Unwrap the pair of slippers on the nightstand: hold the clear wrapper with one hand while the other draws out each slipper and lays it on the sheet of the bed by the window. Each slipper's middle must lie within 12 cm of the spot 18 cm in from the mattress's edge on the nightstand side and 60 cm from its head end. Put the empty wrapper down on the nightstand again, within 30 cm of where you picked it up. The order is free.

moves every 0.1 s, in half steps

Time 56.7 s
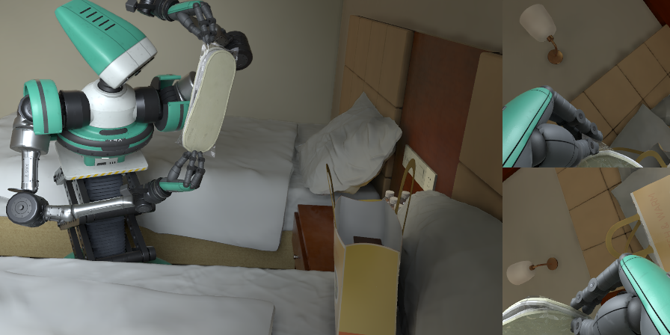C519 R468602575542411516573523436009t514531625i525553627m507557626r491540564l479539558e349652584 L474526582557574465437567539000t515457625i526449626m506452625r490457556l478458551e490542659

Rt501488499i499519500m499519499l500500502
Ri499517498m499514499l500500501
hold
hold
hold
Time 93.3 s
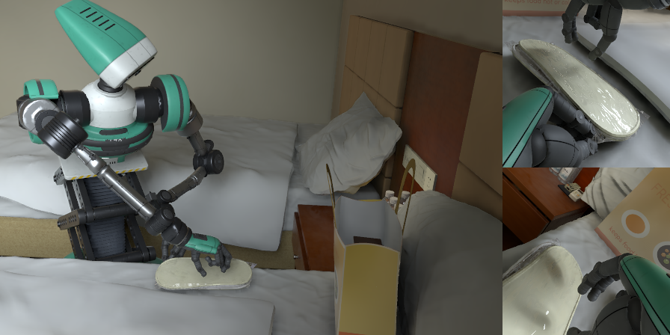C519 R481682565522597504594478526040t515519624i524574625m506574625r490540566l478539559e385587563 L447693588476570433406500534000t515456624i525449626m506453625r490457556l478458551e467652706

R426508516495476521500
R435506514497476519500e499462504
R447504512497480517500e494478499
R467504509498488510500
R487500506
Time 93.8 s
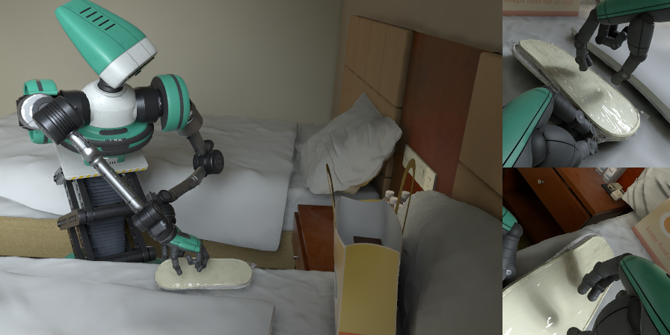C519 R466684567507600502591492542040t515519624i524574625m506574625r490540566l478539559e383579563 L447693588476570433406500534000t515456624i525449626m506453625r490457556l478458551e467652706

R496500503500498502500
hold
hold
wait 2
R502498502
hold
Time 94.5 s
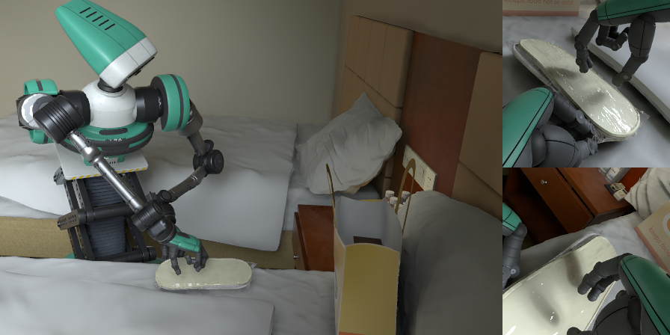C519 R465684568506600503590493542040t515519624i524574625m506574625r490540566l478539559e384578563 L447693588476570433406500534000t515456624i525449626m506453625r490457556l478458551e467652706

R500498502
hold
hold
R500508502
R499520506500500502500
R499528508499500504500
